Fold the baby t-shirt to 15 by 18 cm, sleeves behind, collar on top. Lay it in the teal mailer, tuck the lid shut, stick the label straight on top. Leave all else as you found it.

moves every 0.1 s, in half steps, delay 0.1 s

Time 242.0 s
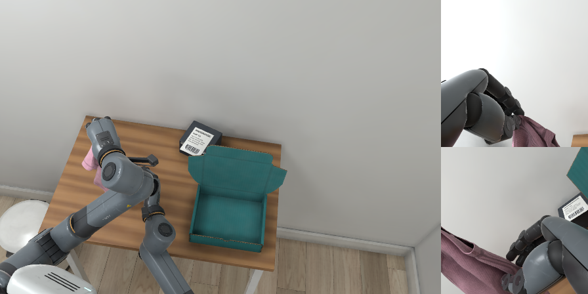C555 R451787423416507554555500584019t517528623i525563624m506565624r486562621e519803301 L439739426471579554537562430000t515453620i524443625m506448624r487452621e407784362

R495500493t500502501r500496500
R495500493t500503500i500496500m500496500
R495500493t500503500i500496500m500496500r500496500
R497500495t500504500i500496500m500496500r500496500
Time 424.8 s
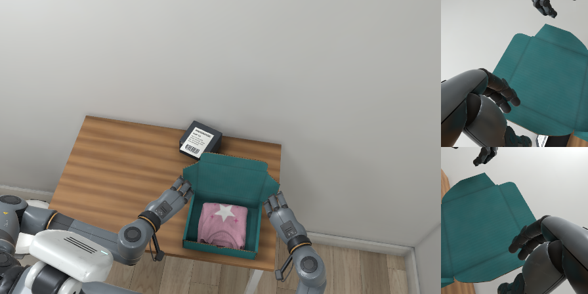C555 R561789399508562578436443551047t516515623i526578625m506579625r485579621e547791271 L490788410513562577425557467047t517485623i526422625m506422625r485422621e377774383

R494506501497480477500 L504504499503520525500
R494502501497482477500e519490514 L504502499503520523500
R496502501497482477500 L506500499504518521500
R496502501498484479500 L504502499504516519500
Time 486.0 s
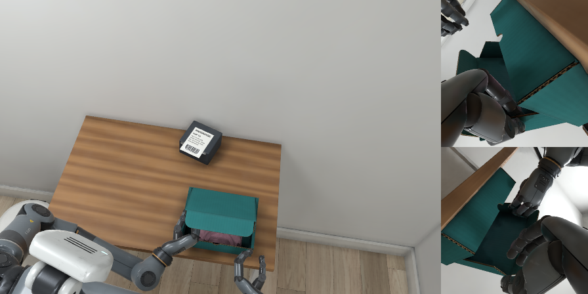C555 R546809369529484594405486526025t517526623i525568624m506568625r486568621e506796250 L497808404504484599401514507000t517461624i524448625m506446624r487446620e393783380

R504496482500498500500
R505492487495492505500
R506490491492488510500
R505494497494492507500
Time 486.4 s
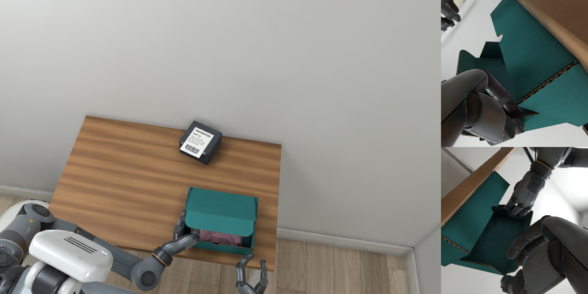C555 R547807366524488596404483522025t517526623i525568624m506568625r486568621e509794247 L497808404504484599401514507000t517461624i524448625m506446624r487446620e393783380

hold
R498500500
hold
hold
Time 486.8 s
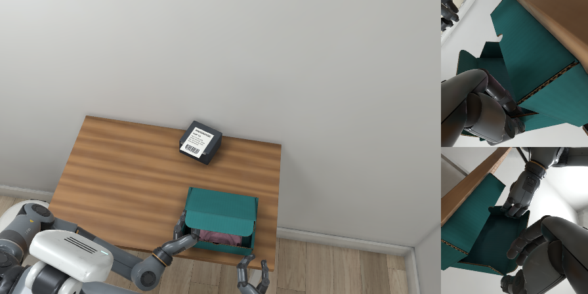C555 R547807366523489597404482521025t517526623i525568624m506568625r486568621e510793247 L497808404504484599401514507000t517461624i524448625m506447624r487446620e393783380

hold
R502492498494492507500t500494500i501506500m500506500r499506500 Lt505472487r500505497
R505484495491484512500t500488500i501511500m500512500r499510500
R508480493489482514500t500483500i501516500m500514500r499511500
R507478495489482514500t500482500i502517500m500516500r499513500
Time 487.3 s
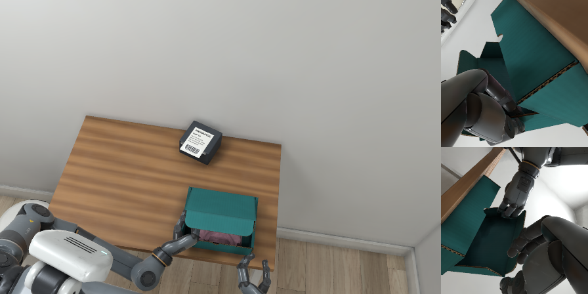C555 R547806366518493598404479516035t517521623i526573624m506573625r485573621e514792246 L497808404504484599401514507000t517461624i524448625m506446624r487446620e393783380

R507476497489482514500t500486500i501513500m500513500r499514500
R507476497489484514500r499512500 Li499515493r500504498
R504476499486484515500
R502476500484484515500
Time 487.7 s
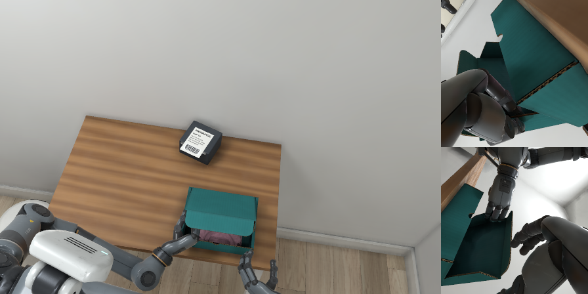C555 R548801365503505600406468505071t517503624i528590625m506590625r484590621e527787245 L497808404504484599401514507000t517461623i524448625m506446624r487446620e393783380

R502474502481484514500
R501474504479484514500
R499472506475482513500
R496470509473482512500
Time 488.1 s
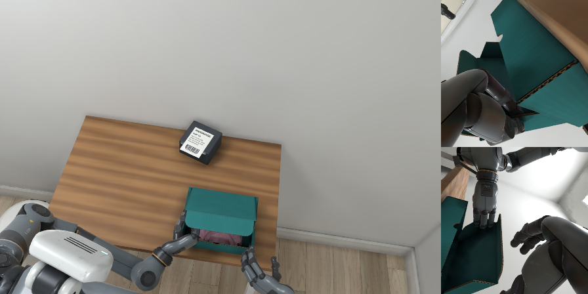C555 R548796365489520597410457499073t517502623i528591625m506591625r483592621e538781245 L497808404504484599401514507000t517461623i524448625m506446625r487445620e393783380

R493470513473484512500
R493472513473484512500
R493472515473484512500
R492474517473484512500
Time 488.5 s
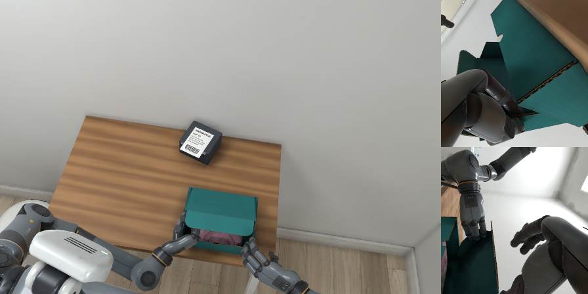C555 R546790367474539588414448497073t517502623i528591625m506591625r483592621e550772249 L497808404504484599401514507000t517461623i524448625m506446625r487445620e393783380

R490476516473488511500
R490476516471490510500
R490478516468494507500
R489480520466496505500
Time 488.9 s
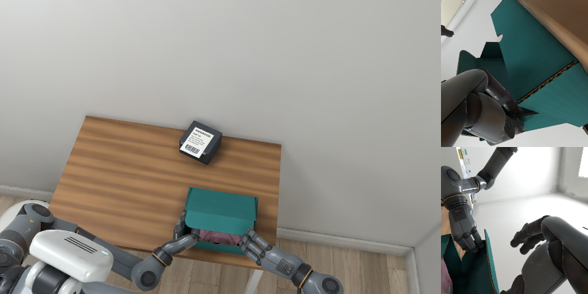C555 R544785371462555575419441502073t517502623i528591625m506591625r483592621e560764255 L497808404504484599401514507000t517461623i524448625m506446625r487445620e393783380

R487480522466498505500
R487480522466500505500
R487482524467500503500
R487484524467500503500
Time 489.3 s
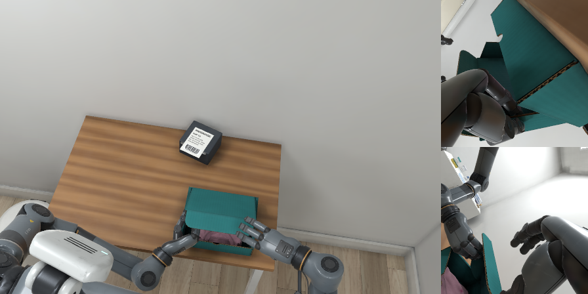C555 R542782374459569560421441515073t517502623i528591625m506591625r483592621e566755260 L497808404504484599401514507000t517461623i524448625m506446625r487445620e393783380

R484486525466500505500
R485488523469500503500
R491492512481500502500
R497498503494500501500
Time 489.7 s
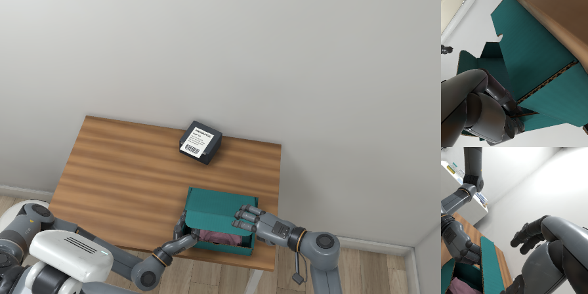C555 R539779379457581540423444530073t517502623i528591625m506591625r483592621e572744270 L497808404504484599401514507000t516461623i524448625m506446625r487445620e393783380

hold
Lr500503498
R498498502500500500500
R482494506490504500500
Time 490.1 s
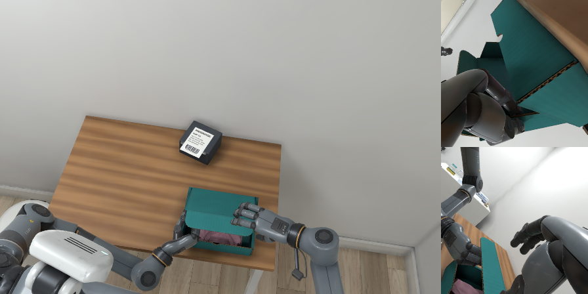C555 R538779379457582537423445532073t517502623i528591625m506591625r483592621e573742271 L497808404504484599401514507000t516461623i524448625m506446625r487445619e393783380

R468490514480510500500
R461490518476512499500 Lr500502499
R461490518476512499500
R464492517478512499500
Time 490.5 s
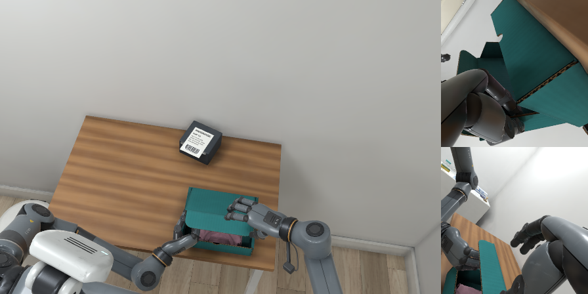C555 R533778381459587529425450543073t517502623i528591625m506591625r483592621e574736274 L497808404504484599401514507000t516461623i524448625m506446625r487445619e393783380

R466494517477512501500
R470496516475512501500e503468531
R472496516476512499500
R474496517478512499500
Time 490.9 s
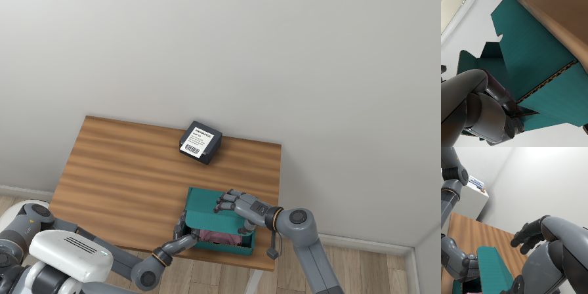C555 R525776385461591515430460559073t517502623i528591625m506591625r483592621e575727281 L497808404504484599401514507000t516461623i524448625m506446625r487445619e393783380

R478498518478512499500
R482500517478512499500
R484500517478512499500
R486500515482512500500
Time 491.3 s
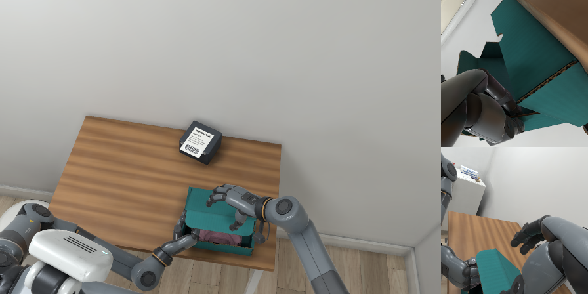C555 R520776388463593502435472571073t517502623i528591625m506591625r483592621e576728288 L497808404504484599401514507000t516461623i524448625m506446625r487445619e393783379

R486502515487512501500
R488508516490512500500
R491512514490512500500
R491512514490510500500
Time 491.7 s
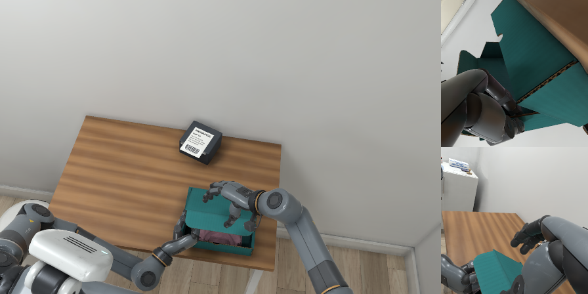C555 R517777391463593495442481579073t517502623i528591625m506591625r483592621e577731293 L497808404504484599401514507000t516461623i524448625m506446625r487445619e393783379

R491514514490510500500
R493516515490512498500
R495518513488512497500 Li499516493m500508496r500501500
R495518511488510499500
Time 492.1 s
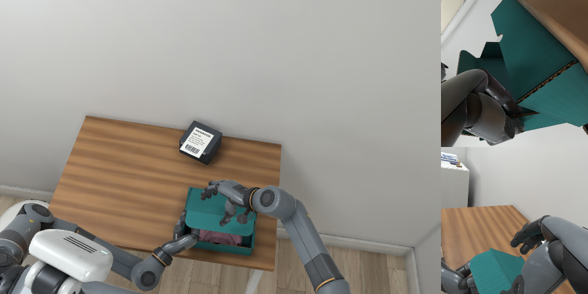C555 R516781394462592490449488585073t517502623i528591625m506591625r483592621e577733298 L497808404504484599401514507000t516461623i524448625m506446625r487445619e393783379

R498518510490510500500
R501516506494508499500
R499516504498504500500
R499516504
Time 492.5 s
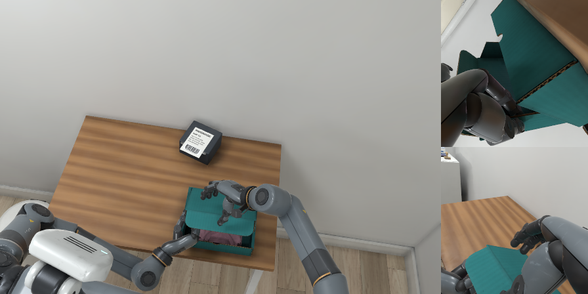C555 R515785396462591486455495589073t517502623i528591625m506591625r483592621e577734301 L497808404504484599401514507000t516461623i524448625m506446625r487444620e393783379

R501518504
R502518502
R500518500
hold
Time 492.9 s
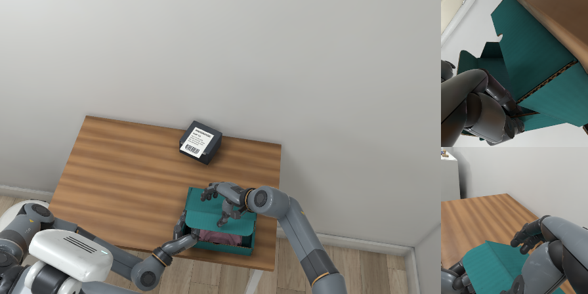C555 R515789397462591486456496590073t517502623i528591625m506591625r483592621e577737302 L497808404504484599401514507000t516461623i524448625m506446625r487444620e393783379

R500504500
hold
hold
R500506500
R500512500
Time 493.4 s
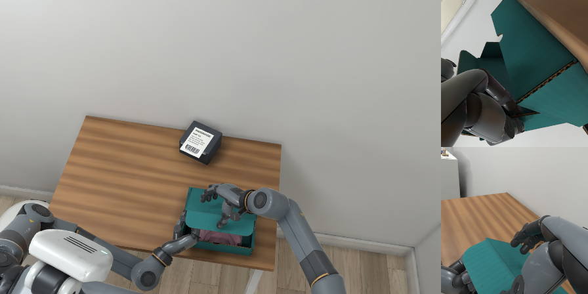C555 R515790397462591486456496590073t517502623i528591625m506591625r483592621e577737302 L497808404504484599401514507000t516461623i524448625m506446625r487444620e393783379

R500514500
R500512500
R500512502
R500512502
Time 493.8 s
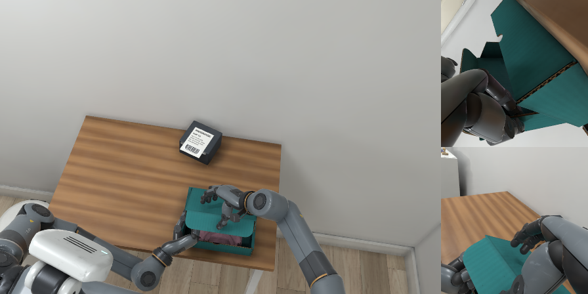C555 R515792397462591486456496590073t517502624i528591625m506591625r483592621e577738302 L497808404504484599401514507000t517461623i524448625m506446625r487444620e393783379

R500512502
R500512502t500501500
R500510502 L500498500500500498500
hold
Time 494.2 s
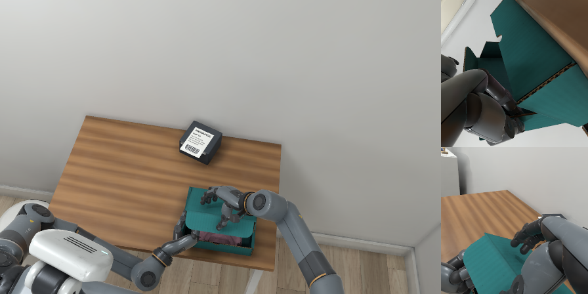C555 R515795398462591485456496590074t518500623i528591625m506591625r483592621e577739303 L497809404504483599401514507000t517461623i524448625m506446625r487444620e393783379

Rt498503500
hold
R500504500500500500500t497504501
R498502498496496499500
R497500495493494496500t496505501
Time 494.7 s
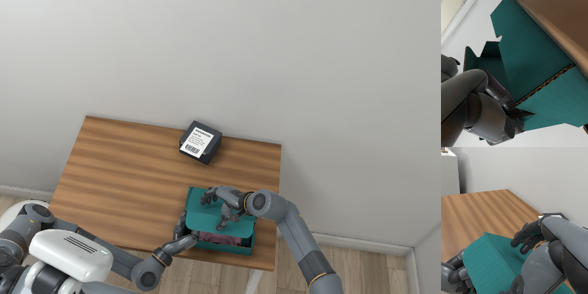C555 R515795397463591484455498589074t518501624i528591625m506591625r483592621e576739304 L497808404504483598401514507000t517461623i524448625m506446625r487444620e393783379

R495498497489494494500
R494496499488492491500
R496494501486492491500
R496494501485492493500t499500499
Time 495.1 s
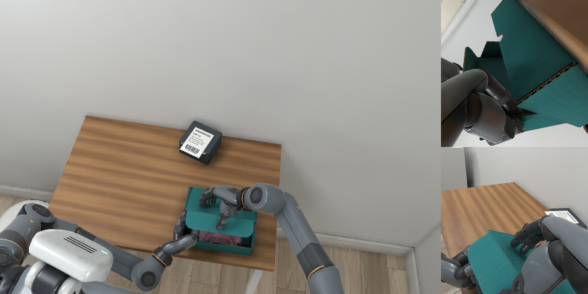C555 R514794397469591473451508587070t515504624i528591625m506591625r483592621e576739310 L497808404504483599401515507000t517461623i524448625m506446625r487444620e393783379

R496496501487492493500
R498496500489494494500t500499499
hold
Rt501498500
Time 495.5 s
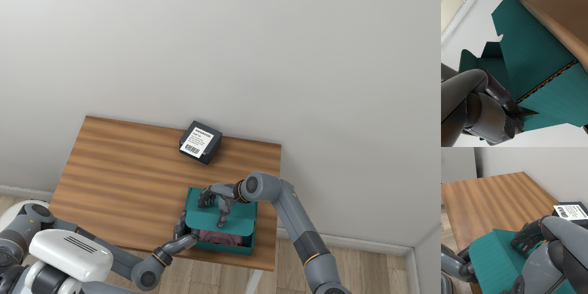C555 R514793396474590464447518583071t515504623i528591625m506592625r483592621e575739314 L497808404504484599401515507000t517461623i524448625m506446625r487444620e393783379

R500500500498500500500t502498500
hold
hold
Lt504479492i499513495m500506497r500501500
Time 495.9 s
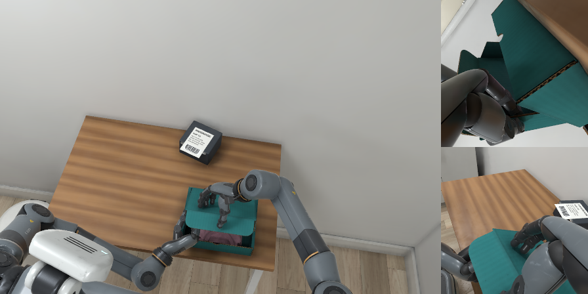C555 R514793396475589463447519583073t517502623i528591625m506592625r483592621e575739315 L497808404504484599401515507000t516461623i524448625m506446625r487444620e393783379

Lt501493498i500504499m500502499
Lt500501500i500499500m500499500r500499500
Lt500501500i500498500m500499500
Lt500501500i500496501m500498500r500498500
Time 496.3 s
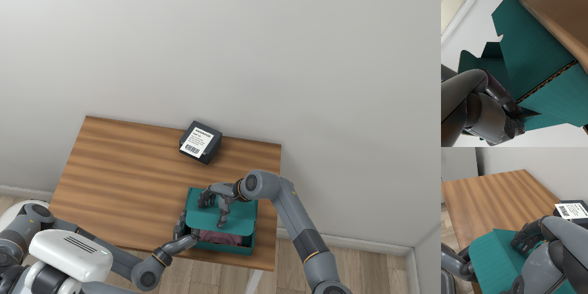C555 R514793396475589463447519583073t517502623i528591625m506592625r483592621e575739315 L497808404504484599401515507001t516463624i524447625m506445625r487444620e393783379

Lt501501500i500497500m500497500r500497500
Rm500499499 Lt501504499i501493499m500494500r499494500
Lt501511499i501492499m500490500r499491500
Lt501513499i501488500m500490500r499490501
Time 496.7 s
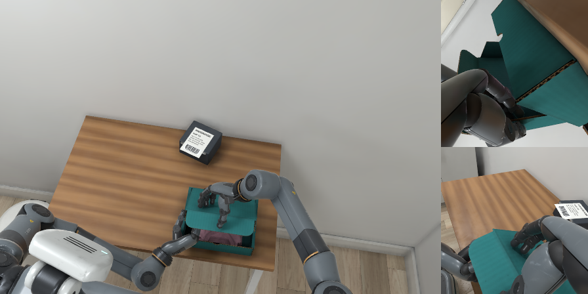C555 R514793396475589463447519583072t517502623i528591625m506591624r483592621e575739315 L497808404504484599401515507009t516467624i524442625m506441625r486439620e393783379

Lt501509500i501492500
Rm500500501 Lt500501500m500497500r500498501
hold
hold
hold
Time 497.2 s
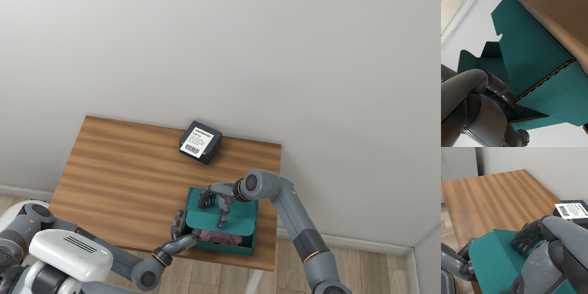C555 R514793396475589463447519583072t517502623i528591625m506591625r483592621e575739315 L497808404504484599401515507025t517474623i525433625m506432625r486432621e393783379

hold
Rm500501500
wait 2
L498500489
L497500477
L496502472
L497502477
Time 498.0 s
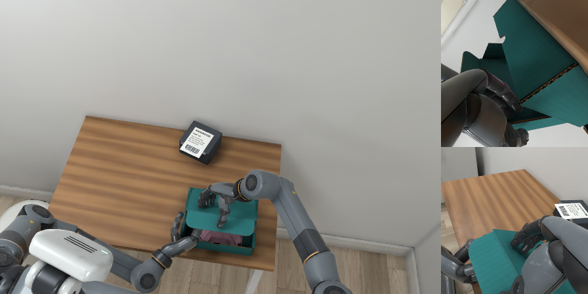C555 R514793396475589463447519583073t517502623i528591625m506592624r483592621e575739315 L497808401504484599401515507025t517474623i525433625m506432625r486432621e393783379

L497500477
L495500476
L494500478
Rm500500501 L494500480
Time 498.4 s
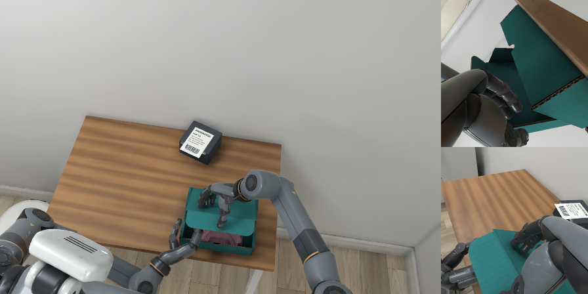C555 R514793396475589463447519583073t517502623i528591625m506592624r483592621e575739315 L496809396504484599401515507025t517474623i525433625m506432625r486432621e392785377

L494500480
L494500480
L490500481
L483500482
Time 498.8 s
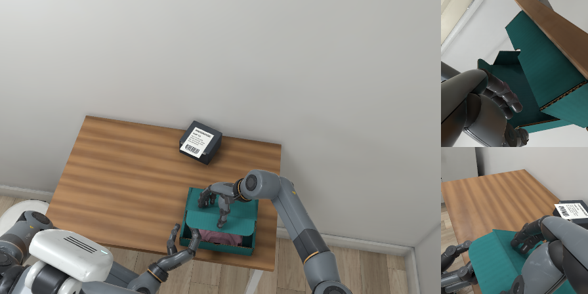C555 R514793397475589463447519583073t517502623i528591625m506592625r483592621e575739315 L494809391504484599401515507025t517474623i525433625m506432625r486432621e391787375

L480500481
L477498483e487498503
Rm500500499 L476498487
L475498491
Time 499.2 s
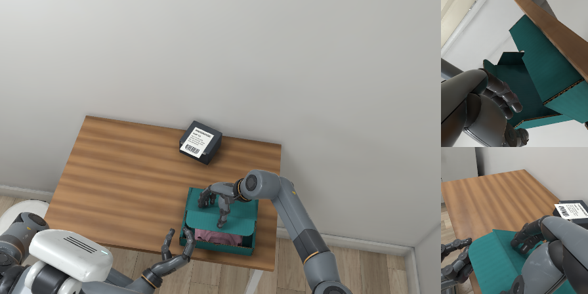C555 R514793396475589463447519583073t517502623i528591625m506592625r483592621e575739315 L490808387505484599401515507025t517474623i525433625m506432625r486432621e388787375

L475496494498500500500
L475494501496502499500
L474490505492504500500
L474488507490504500500
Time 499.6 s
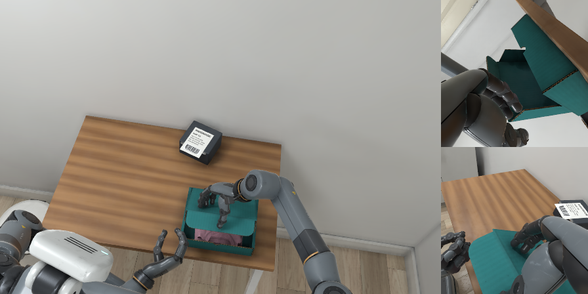C555 R514793396475589463447520583073t517502623i528591625m506592624r483592621e575739315 L484808387506486599401515508025t517474623i525433625m506432625r486432621e382784376

L483492504492502498500
hold
L500500500
L500500500
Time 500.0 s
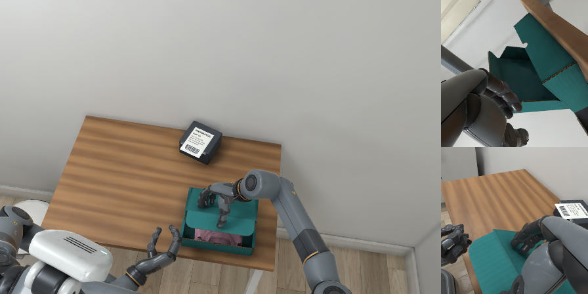C555 R514793396475589463447520583073t517502623i528591625m506592624r483592621e575739315 L481806388507491599402516508025t517474623i525433625m506432625r486432621e379783377

Rm500499501 L498498502
L484488507494502501500
L470478514488506499500
L466474517484508499500e453452516
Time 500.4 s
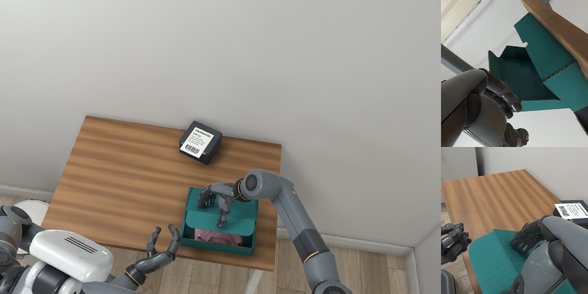C555 R514793396475589463447519583073t517502623i528591625m506592625r483592621e575739315 L480805388508493599402516509025t517474623i525433625m506432625r486432621e377781377

Rm500499500 L471474518482506498500
L477474522478508497500
L480474524474510496500
L483472529470512498500
